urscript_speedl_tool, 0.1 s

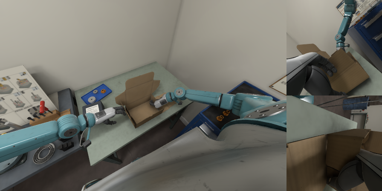R 73 597 407, -42 66 62, -75 13 -65, 0, tips 15 38 124, 18 51 125, 4 49 124. L -134 493 228, 36 90 24, -70 43 -57, 54, tips 15 -12 124, 21 -81 126, 4 -82 125. Base. Head -26 52. Camera 615, 0 79 62, 100 0 0

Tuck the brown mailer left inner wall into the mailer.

speedl(in_tool([0.000, 0.000, 0.000, 0.00, 0.00, 0.00]), a=5) # right
rq_move(254) # right
set_thumb([0.000, 0.000, 0.000]) # right
set_index([0.000, 0.000, 0.000]) # right
set_middle([0.000, 0.000, 0.000]) # right
speedl(in_tool([-0.025, -0.107, 0.042, -0.05, -0.02, 0.09]), a=5) # left
rq_move(110) # left
set_thumb([0.000, 0.000, 0.000]) # left
set_index([0.000, 0.000, 0.000]) # left
set_middle([0.000, 0.000, 0.000]) # left
set_base([0.000, 0.000, 0.00])
set_head([0.00, 0.00])
